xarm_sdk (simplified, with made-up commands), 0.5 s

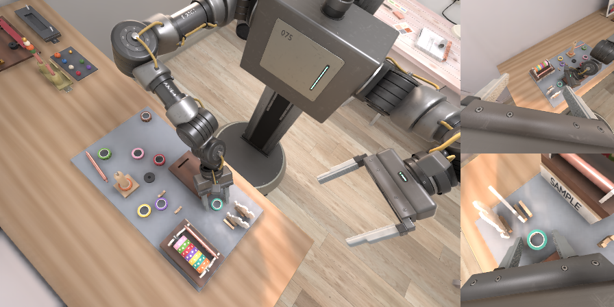R 533 58 825, 29 49 -82, 86 -51 0, 58. L 494 244 1195, 64 -42 -64, -70 -66 -27, 110. Camera 718 86 1566, -43 -12 -89, -59 79 18
right.set_servo_cartesian([533.0, 58.3, 825.2, 179.7, -35.1, 59.8])
right.set_gripper_position(450)
left.set_servo_cartesian([493.9, 244.5, 1194.9, -157.5, -46.1, -63.3])
left.set_gripper_position(850)

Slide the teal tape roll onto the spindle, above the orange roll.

right.set_servo_cartesian([533.2, 57.6, 827.4, 179.7, -35.1, 59.8])
right.set_gripper_position(267)
left.set_servo_cartesian([494.0, 244.6, 1194.8, -157.5, -46.1, -63.3])
